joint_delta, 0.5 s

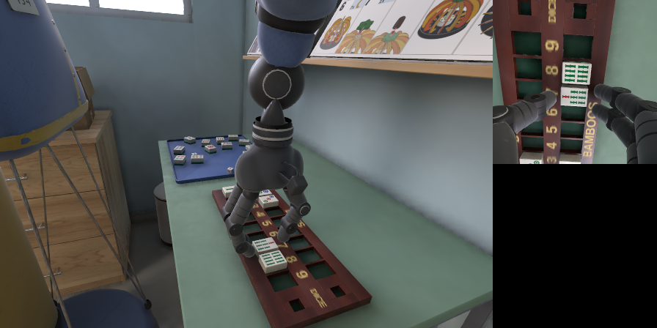R joints 104 58 -122 131 -70 -8 -25, 541 -324 846, 1 0 -100, -100 -8 -1, 51, tips 0 -37 177, 15 36 178, -15 36 178. Torso joints 691. Camera 406 -655 1141, 25 88 -40, 96 -26 3

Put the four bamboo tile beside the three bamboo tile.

R511427528503492533565501t500500500i500500500m500500500 T498
